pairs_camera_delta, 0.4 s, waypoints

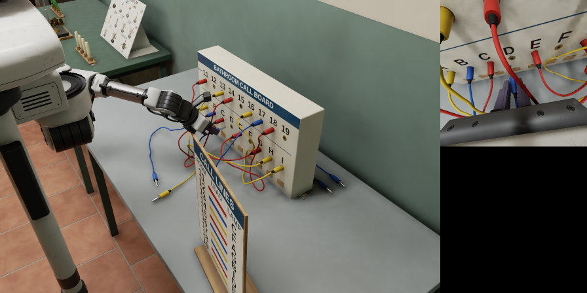R -22 -57 1367, 59 33 74, 56 50 -66, 14. Base. Camera 885, -2 -80 -60

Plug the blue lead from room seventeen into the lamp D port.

position x=+11 y=+0 z=+5 rotation rx=+0.7 ry=+0.6 rz=-0.7 grip=-13 | base forward=+0 left=+0 turn_left=+0.0
